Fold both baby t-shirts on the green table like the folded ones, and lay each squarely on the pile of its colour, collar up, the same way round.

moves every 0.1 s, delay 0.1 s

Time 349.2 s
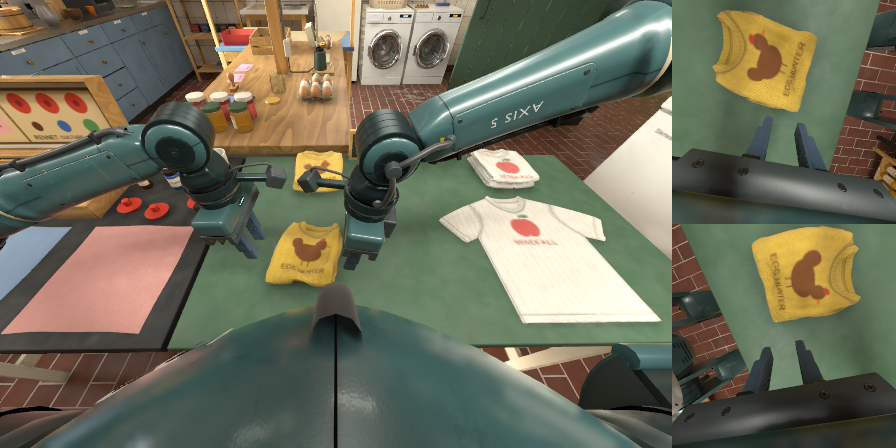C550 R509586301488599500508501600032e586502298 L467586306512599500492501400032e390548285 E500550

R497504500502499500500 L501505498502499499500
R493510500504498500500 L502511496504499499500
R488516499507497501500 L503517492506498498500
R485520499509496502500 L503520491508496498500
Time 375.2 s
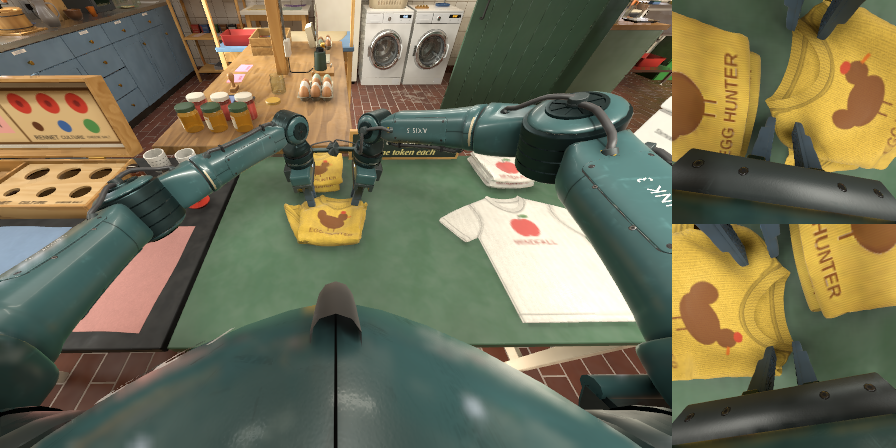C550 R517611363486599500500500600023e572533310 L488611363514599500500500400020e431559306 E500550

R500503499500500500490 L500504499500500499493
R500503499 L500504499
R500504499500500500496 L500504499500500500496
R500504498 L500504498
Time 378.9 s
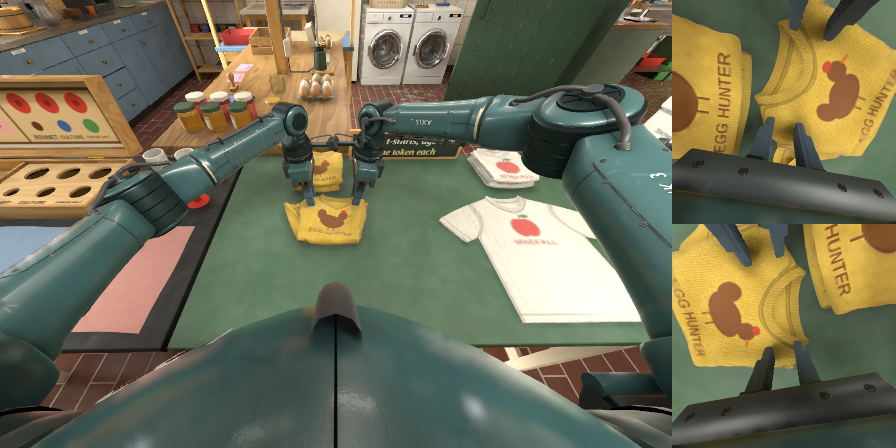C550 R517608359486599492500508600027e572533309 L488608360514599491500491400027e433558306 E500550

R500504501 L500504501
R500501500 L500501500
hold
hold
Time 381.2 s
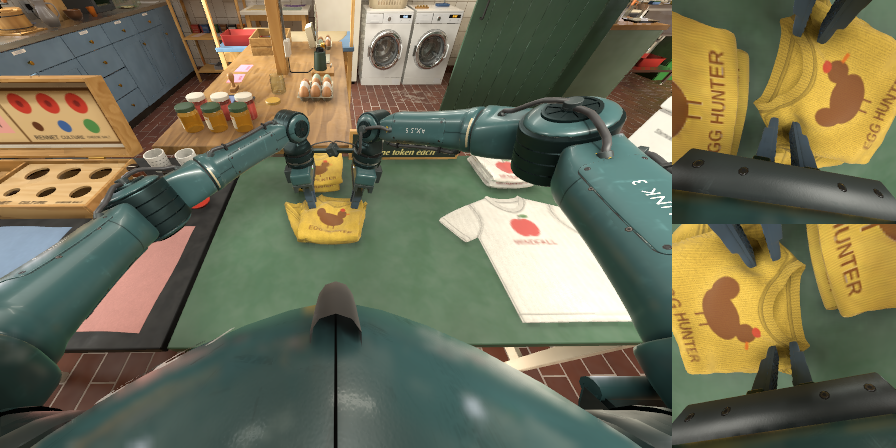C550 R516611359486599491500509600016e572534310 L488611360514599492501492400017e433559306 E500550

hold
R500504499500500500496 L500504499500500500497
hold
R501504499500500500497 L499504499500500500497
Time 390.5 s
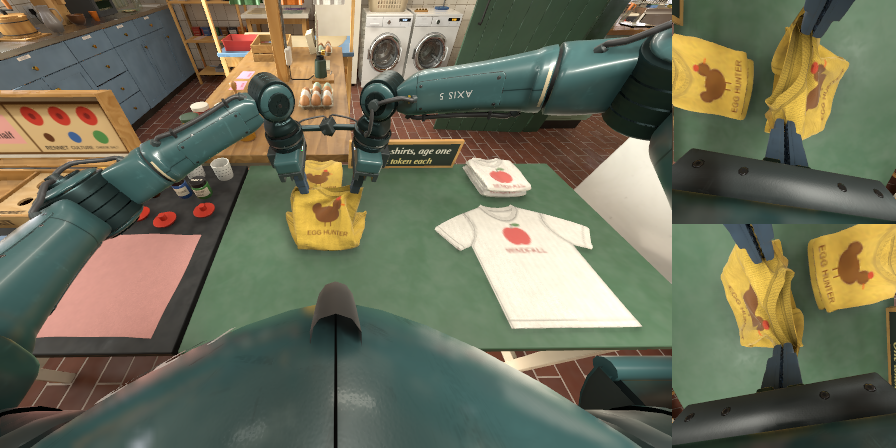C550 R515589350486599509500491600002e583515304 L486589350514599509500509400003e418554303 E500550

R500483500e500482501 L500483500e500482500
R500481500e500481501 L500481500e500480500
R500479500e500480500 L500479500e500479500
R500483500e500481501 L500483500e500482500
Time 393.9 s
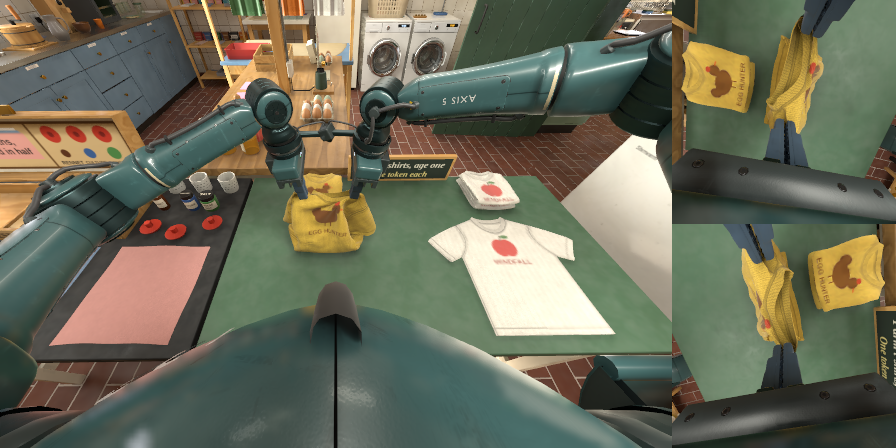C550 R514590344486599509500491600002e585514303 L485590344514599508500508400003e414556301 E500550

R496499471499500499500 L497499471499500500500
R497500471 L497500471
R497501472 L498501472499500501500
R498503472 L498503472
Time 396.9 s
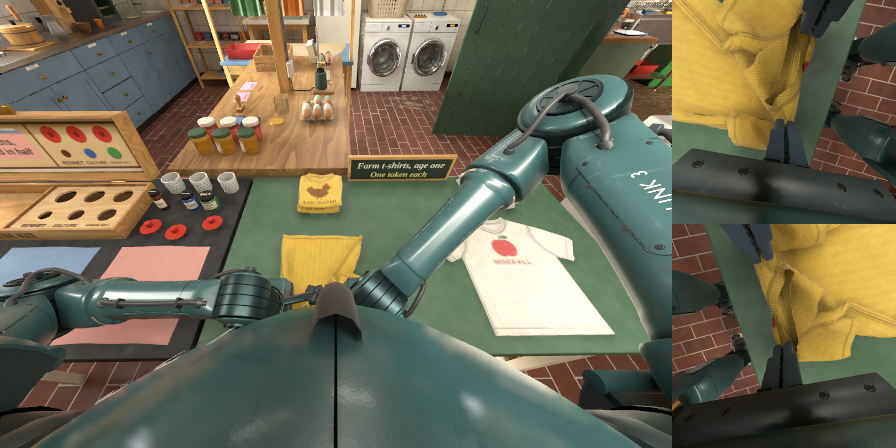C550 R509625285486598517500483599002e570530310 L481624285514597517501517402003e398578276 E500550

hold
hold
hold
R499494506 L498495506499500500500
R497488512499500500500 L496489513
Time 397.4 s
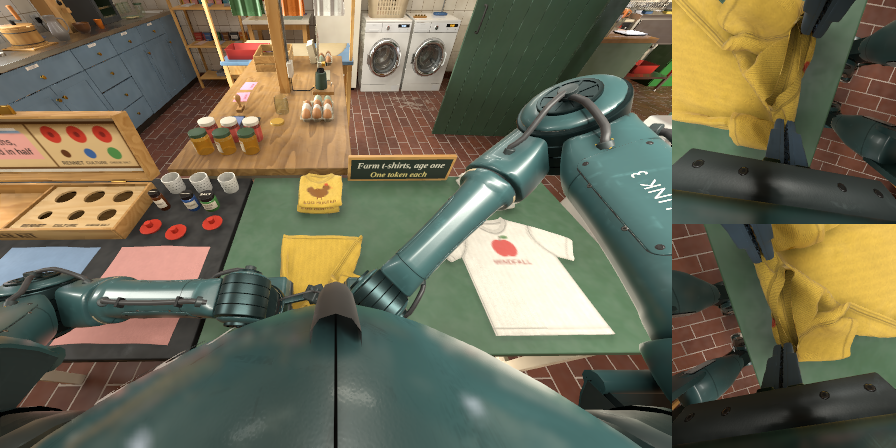C550 R509624285486598517500483599002e571529310 L481624285514598517500517401003e398578277 E500550

R495481519498500500500 L494482520498500500500
R494476524497500500500 L493477524497500500500
R495473527497500500500e510471493 L494473527497500500500
R496472527e509473492 L496472527497500500500
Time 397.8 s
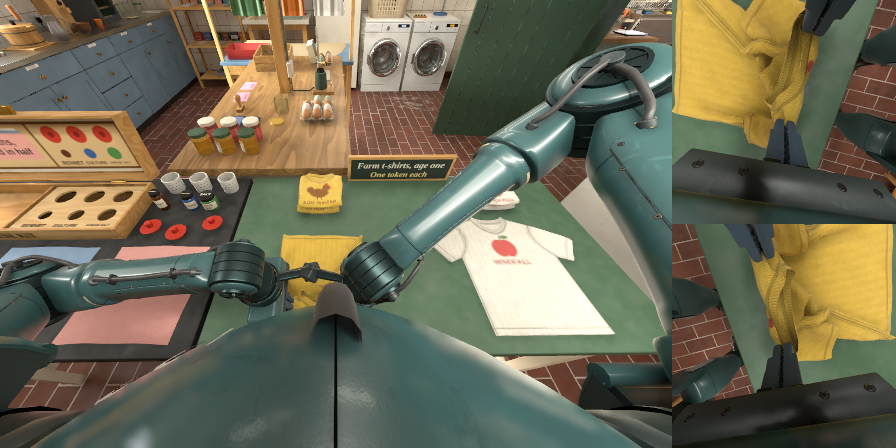C550 R507616294486598514500486599002e575518307 L478616294514598514500514401003e396571281 E500550

R498472527498500500500e511478492 L498472527
R498472527e512482492 L499471527499500500500
R499471526502500500500e510483492 L499471526502500500500
R499469526506500500500e508483492 L499470526505500500500
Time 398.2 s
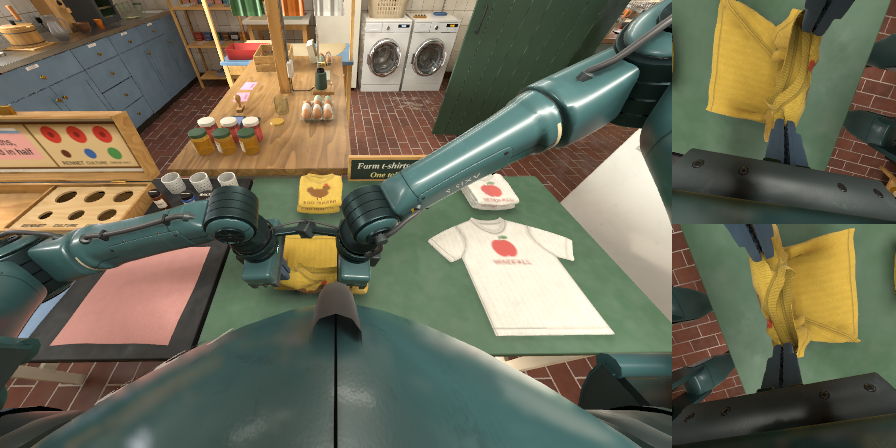C550 R506604306486598512500488599002e579510304 L477603306514598511500512401003e397564286 E500550

R500469525507500500500e507484492 L500469525507500500500
R500469525506500500500e507483491 L500468525507500500500
R500469524506500500500 L500468525506500500500
R500469525506500500500 L500468525506500500500
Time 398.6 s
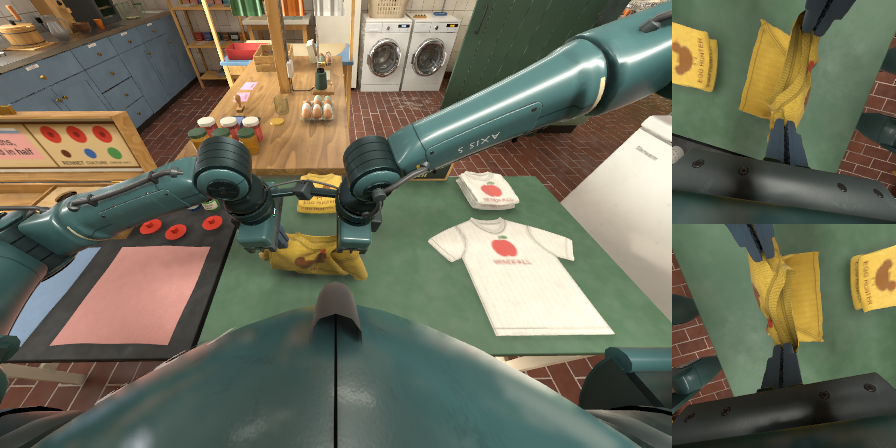C550 R506590316486597520500480598002e582503300 L477590316514597520500521402003e399558291 E500550

R499469525506500500500 L500469525506500500500
R500469526506500500500 L500469526506500500500
R500470527506500500500 L500470527506500500500
R500470528507500500500 L500471528506500500500
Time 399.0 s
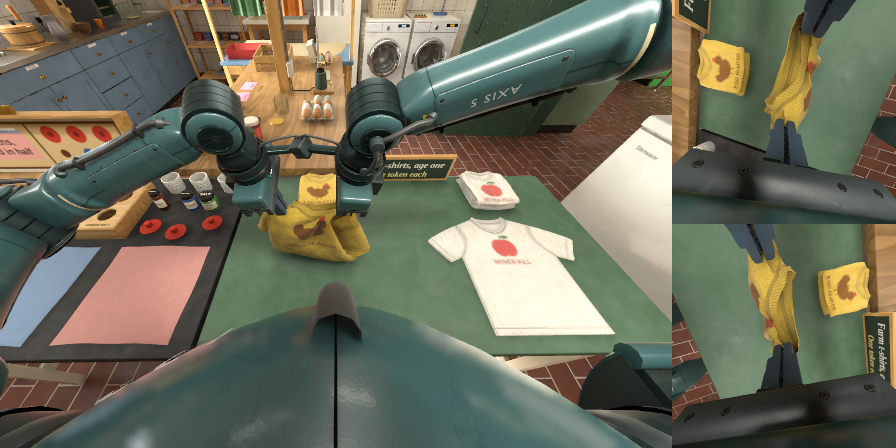C550 R506577327486595528500471596002e584499297 L477577327514595528500529404003e402551295 E500550

R499472530507500500500 L500472529507500500500
R499474531508500500500e497491496 L499473531508500500500e505483507
R499475532508500500500e496492497 L499475533508500500500
R500475533509500500500e496494498 L500476533508500500500
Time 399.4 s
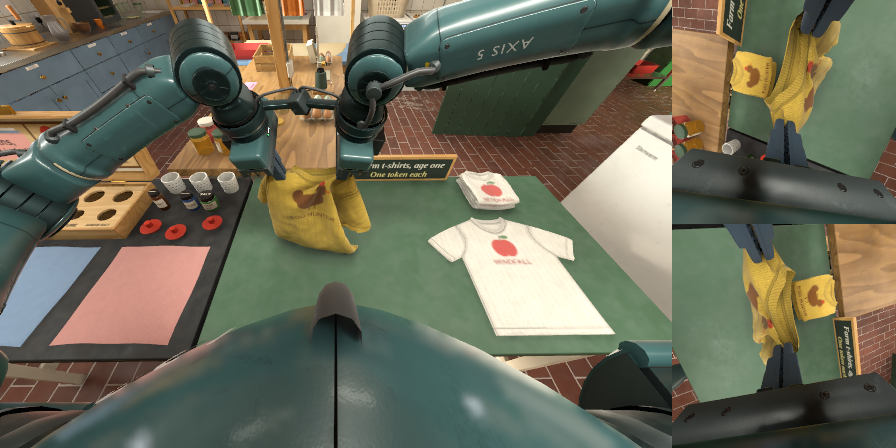C550 R506565340486591538500461592002e583496296 L477565340514592538500538408003e404545298 E500550

R500476534509500500500e496496499 L500477533509500500500
R499477535509500500500e495497500 L500477535509500500500
R499478535509500500500e494499501 L499479535509500500500
R500480535509500500500e493500502 L499480535509500500500
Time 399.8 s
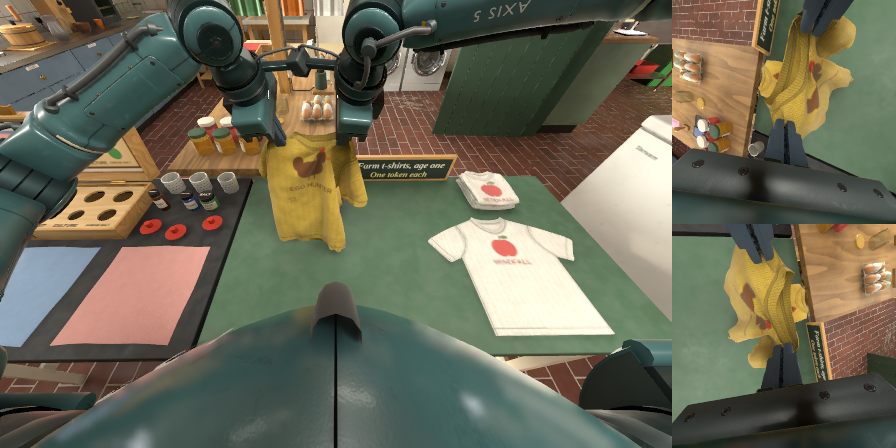C550 R506555355486586549499450587002e580495296 L477555355514586548500549413003e408540301 E500550

R500485529507500501500e494501502 L500486529508500500500
R500490521505500500500 L500490521506500500500
R500495512503500500500 L499495511
L499498504
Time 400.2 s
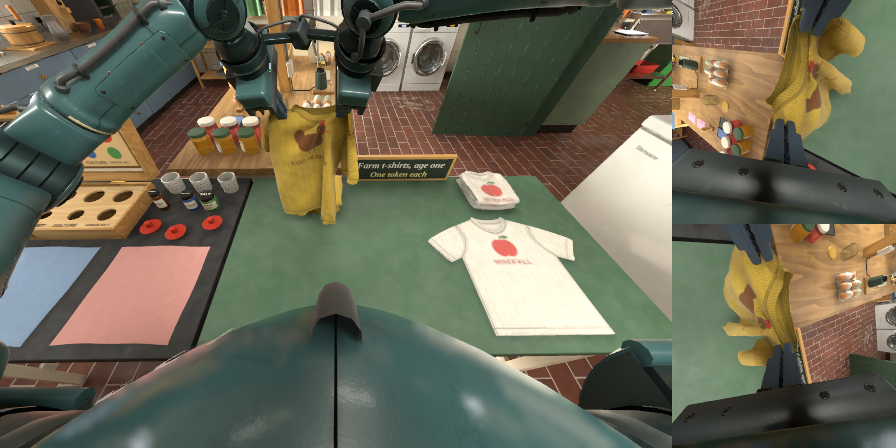C550 R506549366486581556499443582002e578495297 L477550366514581556500557418003e410538302 E500550

hold
hold
hold
hold
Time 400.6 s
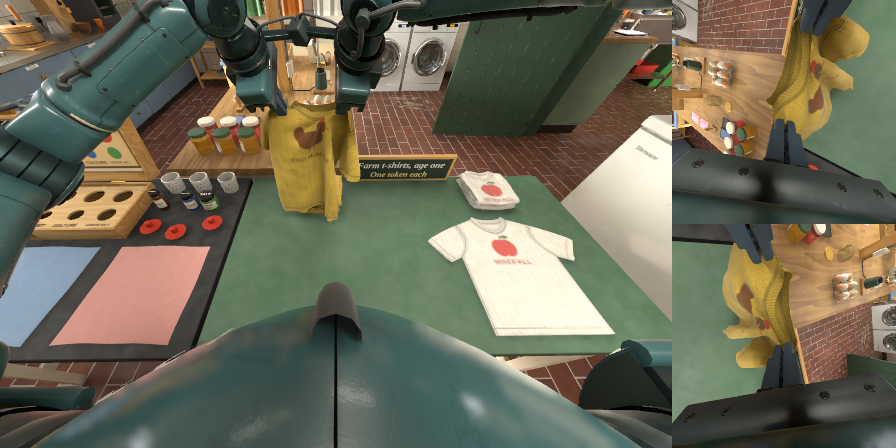C550 R506549366486581557500443582002e578495297 L477549367514581557500557418003e410538302 E500550

hold
L501501499
hold
hold
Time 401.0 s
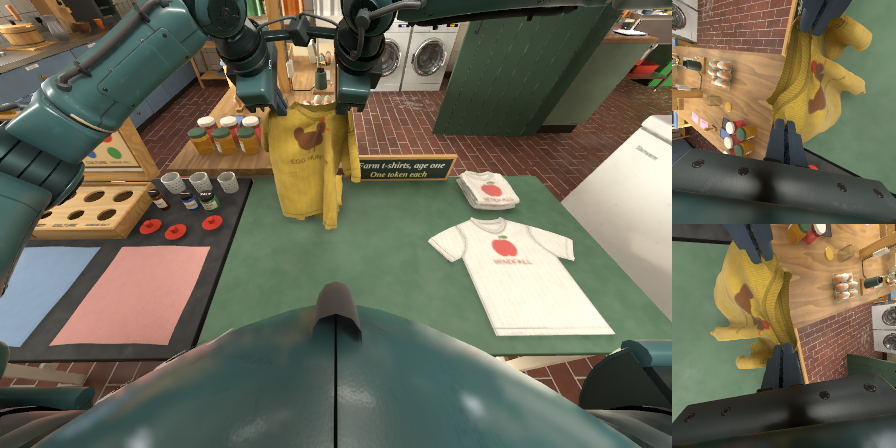C550 R506549366486581557500443582002e578495297 L477550366514581557500557418003e410538302 E500550

hold
hold
hold
hold
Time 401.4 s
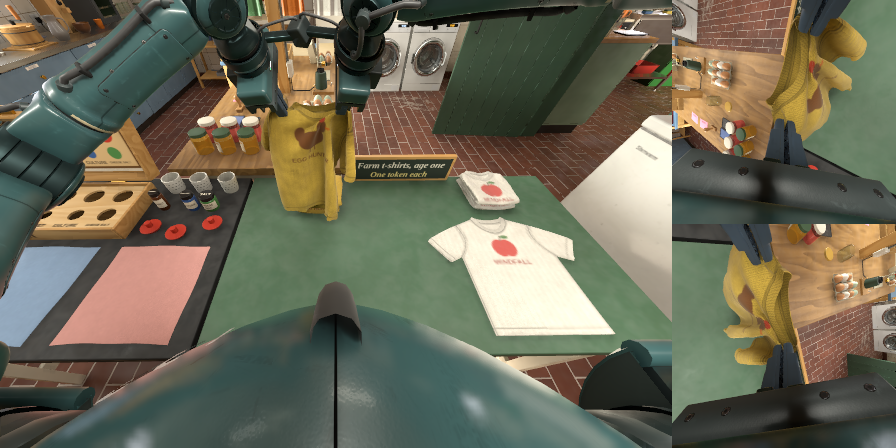C550 R506549366486581557500443582002e578495297 L477550366514581557500557418003e410538302 E500550

hold
hold
hold
hold
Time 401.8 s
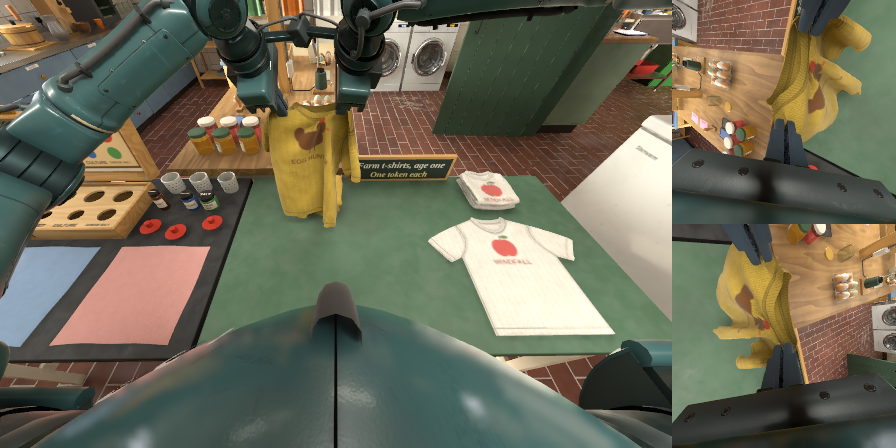C550 R506549366486581557500443582002e578495297 L477550366514581557500557418003e410538302 E500550

hold
hold
hold
hold
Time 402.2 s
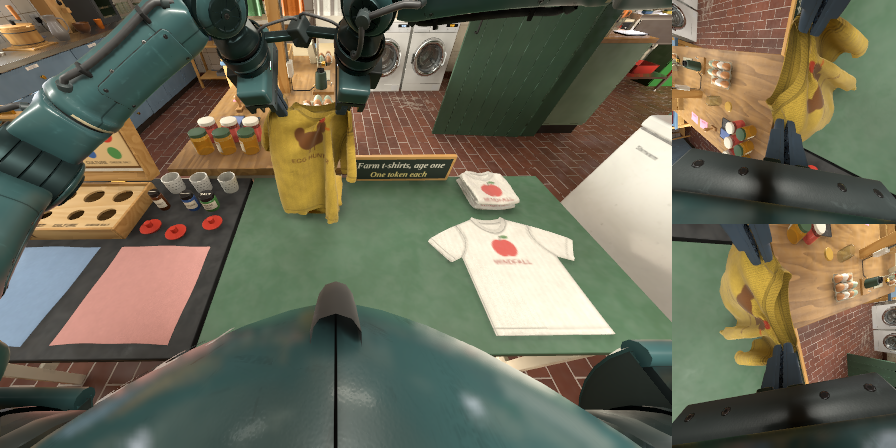C550 R506549366486581557500443582002e578495297 L477550366514581557500557418003e410538302 E500550

hold
hold
hold
hold
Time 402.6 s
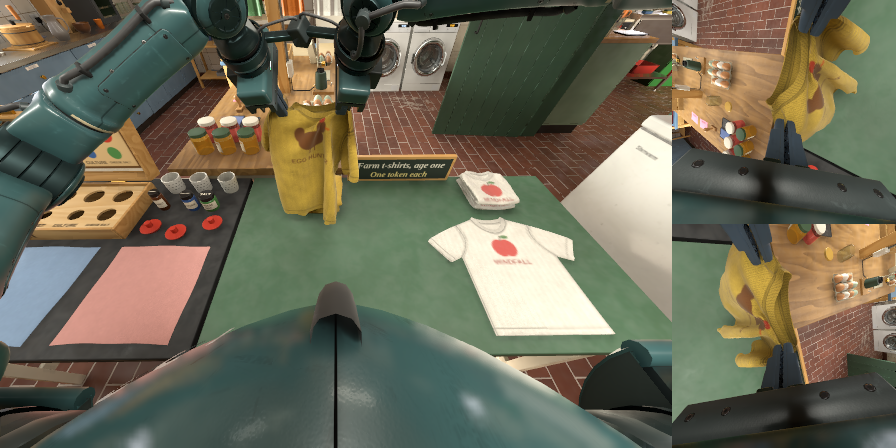C550 R506549366486581557500443582002e578495297 L477550366514581557500557418003e410538302 E500550

hold
hold
hold
hold
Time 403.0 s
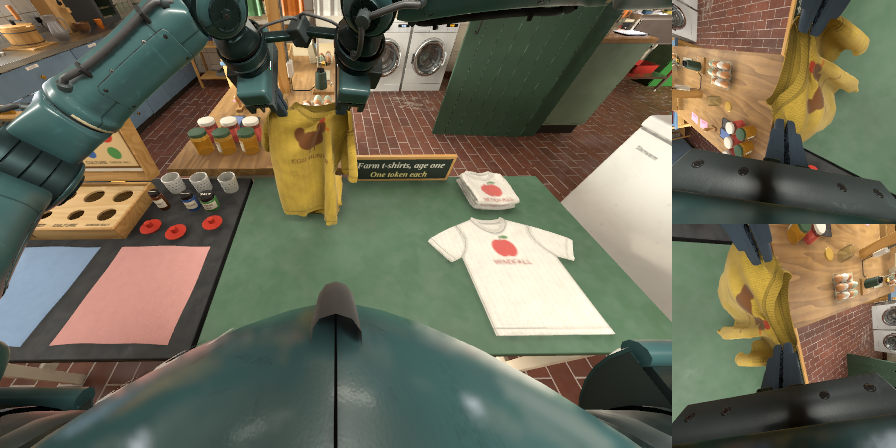C550 R506549366486581557500443582002e578495297 L477550366514581557500557418003e410538302 E500550

hold
hold
hold
hold
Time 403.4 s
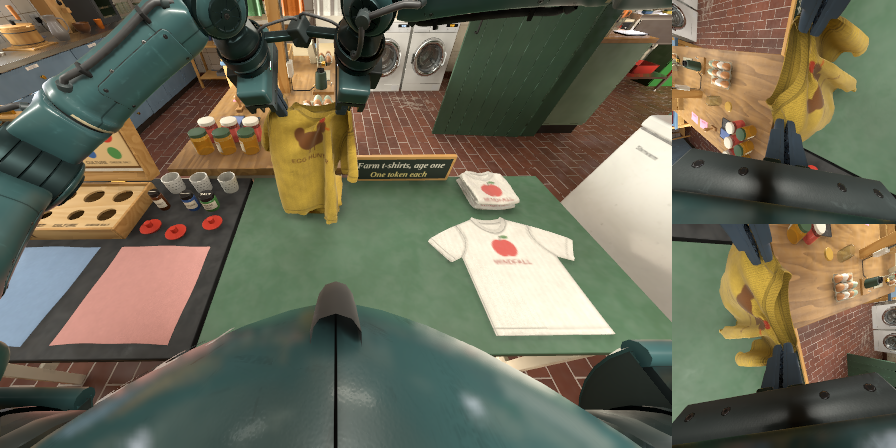C550 R506549366486581557500443582002e578495297 L477550366514581557500557418003e410538302 E500550

hold
hold
hold
R505501502 L505501502
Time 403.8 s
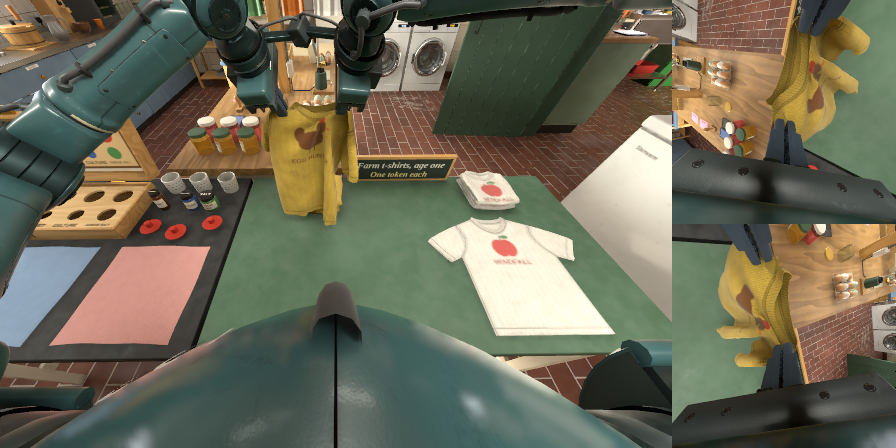C550 R506549366486581557500443582002e578495297 L477550366514581557500557418003e410538302 E500550

R511503503 L510502504
R518507505 L517506505
R521511505 L519510504500499500500
R513516501 L512516500
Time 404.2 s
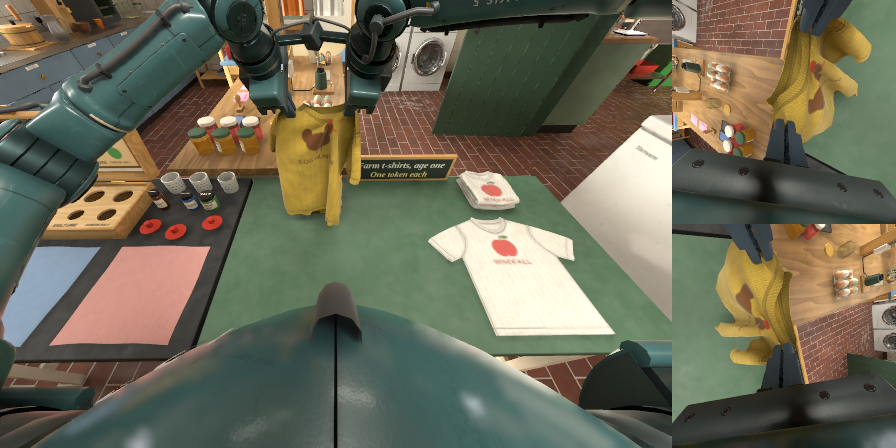C550 R512552368486581557500443582002e583497296 L483552368514581557500557418003e415539305 E500550

R501520495499500500500 L501520496499499500500
R491520490498500500500 L490520490
R486518486498500500500 L485517486498500500500
R485517484498500500500 L484516484
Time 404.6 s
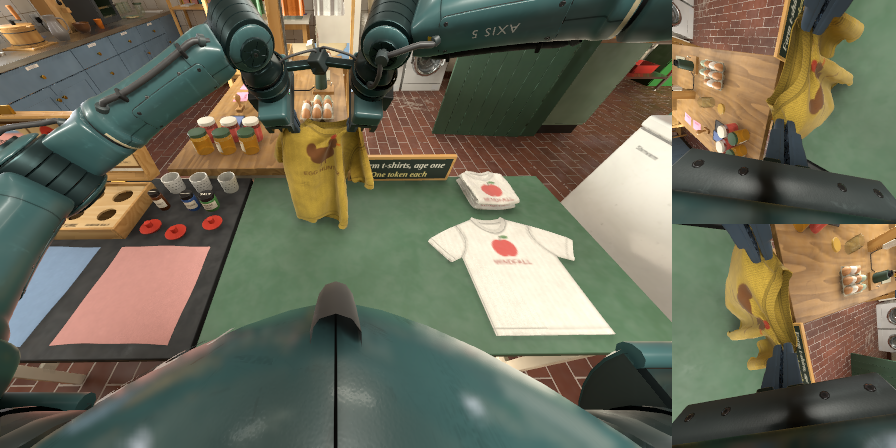C550 R510560364486582555500444583002e583499298 L481560364513582555501556417003e412543302 E500550

R485517483497500500500 L485517483497500500500
R484516483496500500500 L485516483496500500500
R484515482496500500500 L485515482495500500500
R486515480495500500500e488499503 L485515480495500500500
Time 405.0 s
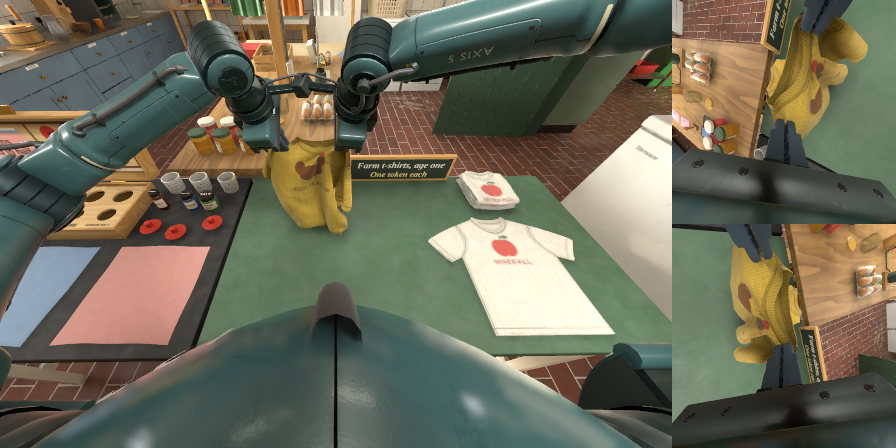C550 R503567357486585551500449586002e578500300 L475567357514585551501551414003e404547298 E500550

R488515479495500500500 L487516479495500500500
R492516479495500500500 L492516479495500500500
R496519479494500500500 L496518479494500500500
R499520479494500499500 L499519479493500500500
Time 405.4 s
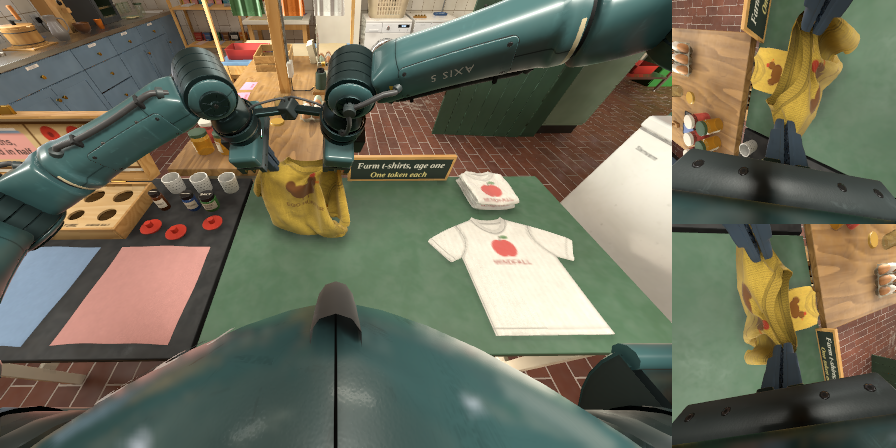C550 R500574348486589544500455590002e576501301 L471574348514588545501545411003e399550293 E500550

R500520479494500499500 L500520479493500500500
R500520479493500500500 L500520479494500500500
R501520479493500500500 L500520479494500500500
R501520479494500500500 L501521479494500501500
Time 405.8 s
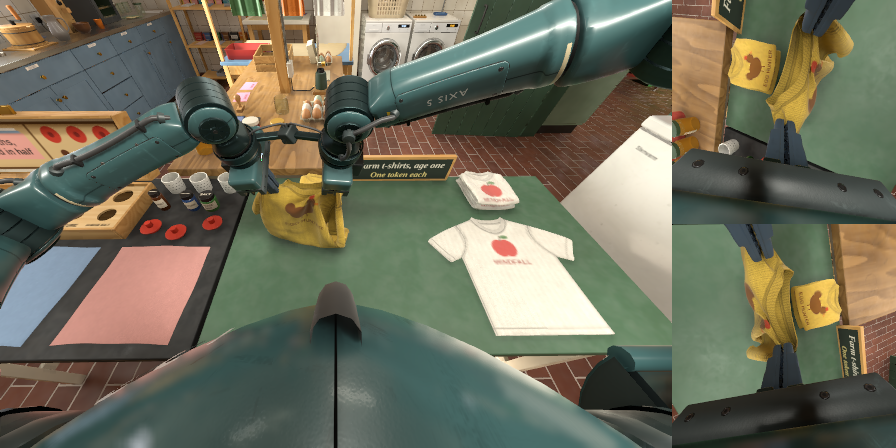C550 R500583339486592536499464593002e576504302 L471583339514592536501536407003e397554290 E500550

R500520480495500500500 L500521480494500500500
R500520480495500500500 L500520480494500500500
R500520480494500500500 L500520480494500500500
R501520480494500500500 L501520480495500500500
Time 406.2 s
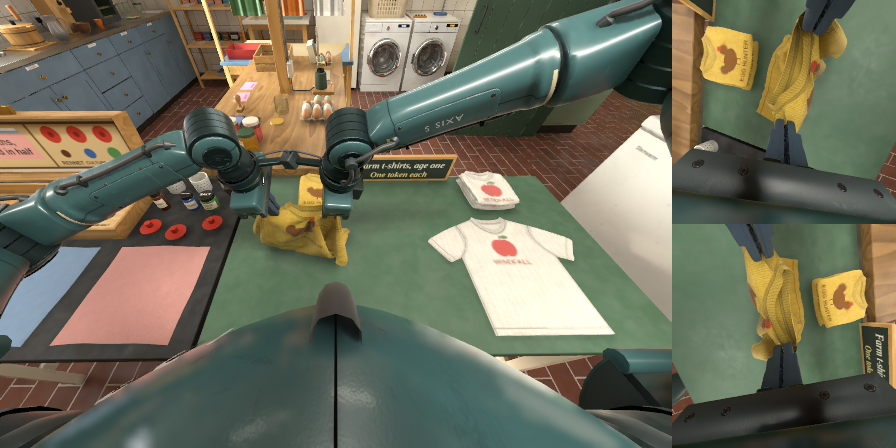C550 R500591330486595528500471596002e575508304 L471591330514595528501528404003e395558288 E500550

R501520480495500500500e497506503 L500520480495500500500
R501520480496500500500 L501520480495500500500
R501520480496500500500 L502520480496500500500
R502520480497500500500 L503520480497500500500
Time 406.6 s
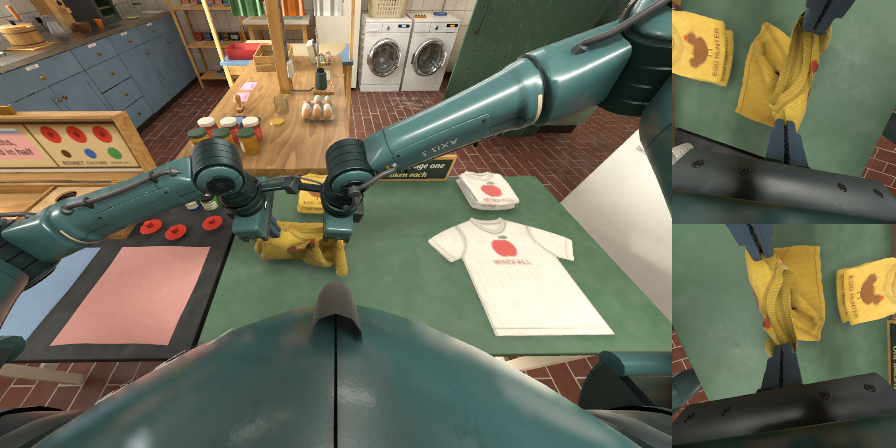C550 R500600322486597522500478597002e574511305 L471600322514597522501522402003e394562285 E500550

R504520480497500500500 L503520480498500500500e497506494
R504520480497500500500 L503520480498500500500
R504519481497500500500 L503520481497500500500
R505519480497500500500 L504520481496500500500
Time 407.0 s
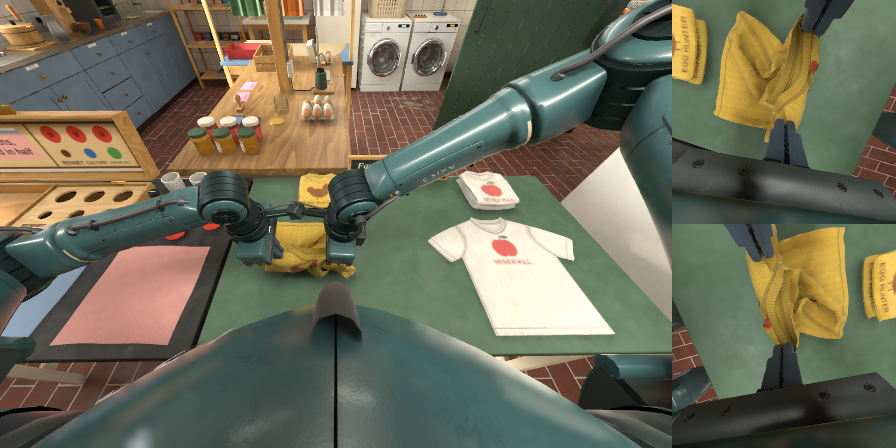C550 R501608313486597518499482598002e574515307 L472608313514597518501518402003e393565282 E500550

R505519481497500500500 L504519480497500500500
R504520480e495510503 L504519480498500500500
R503520480498500499500 L503520481
R503519480500500500500 L503519481
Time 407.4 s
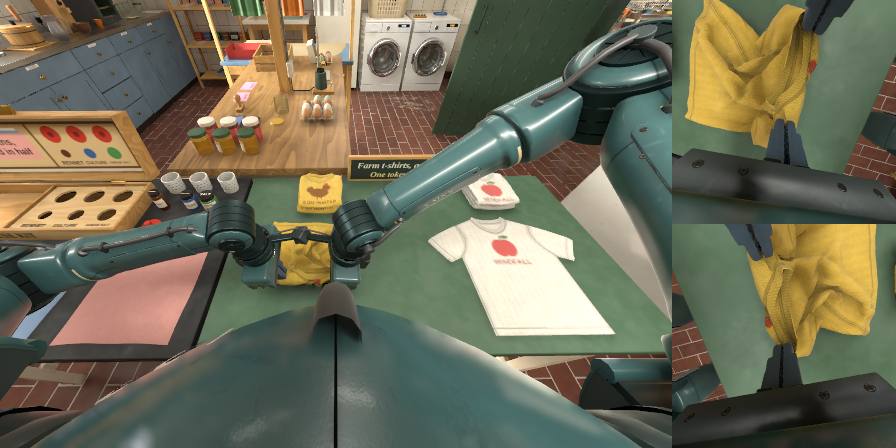C550 R503617305486598515499485599002e572520308 L474617305514598515501515401003e393569279 E500550

R504518482502500500500 L503519480501500501500
R504518481503500500500 L503519480503500501500
R503518482503500499500 L502518481504501500500
R502515485502500500500 L501515485
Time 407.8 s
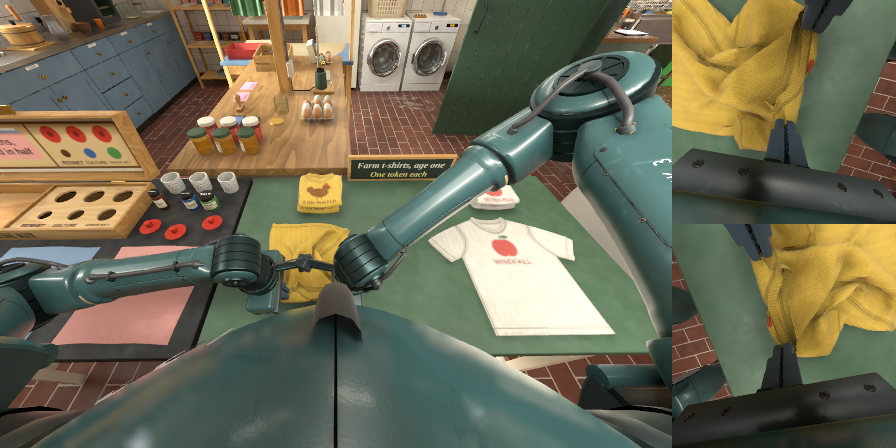C550 R504624297486597519499481598002e569527310 L475624297514597519500519402003e393574275 E500550

R501511489502500500500 L501511489502500500500
R501506494
L500501498
hold
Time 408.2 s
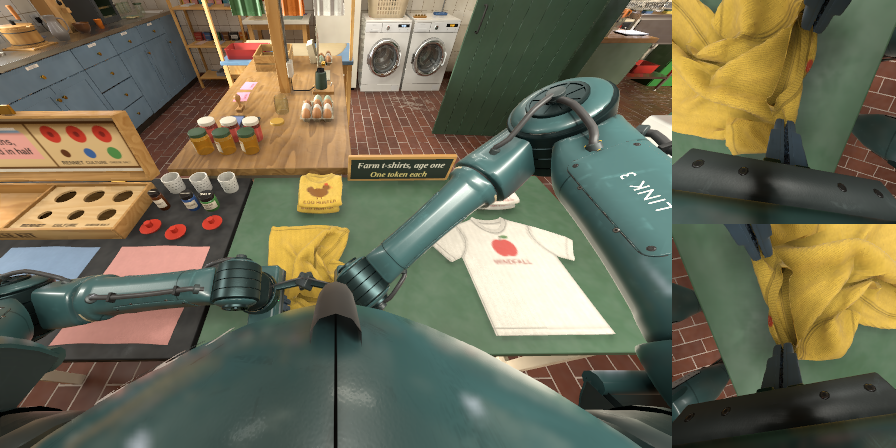C550 R505627294486597521499479598002e568531310 L475627294514597521501521402003e393575274 E500550

L500500500
R500500500
R500501498501500500500 L500502498
R500503495 L499504495501500500500
R499506492502500500500 L499506492502500500500
R499508490502500500500e490509501 L499508489503500500500
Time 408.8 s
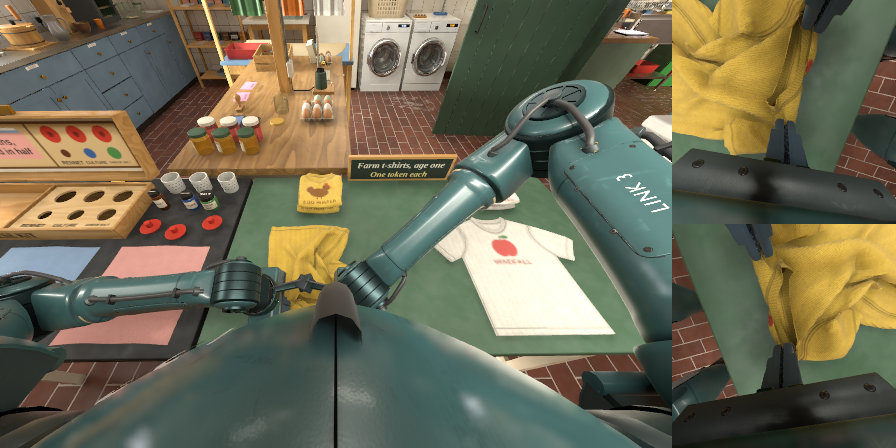C550 R505628292486597522499478598002e567533310 L475628292514597522501522402003e393576272 E500550

R499509488502500500500 L499509488
R499509489502500500500 L498509489502500501500
R500507491502500500500 L499507491
R500505494501500500511 L500505493501500500510
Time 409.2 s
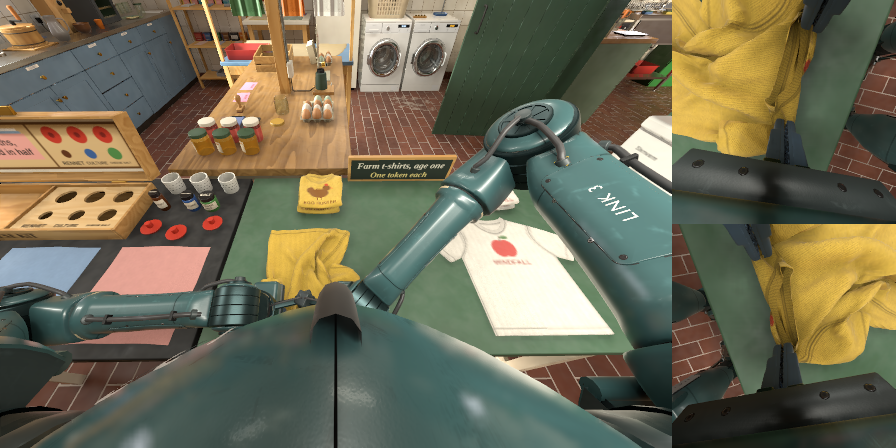C550 R504632288486596525499475597002e563538310 L475632288513596525501525403003e392579269 E500550

R500503496 L500503496
R500501499
hold
hold
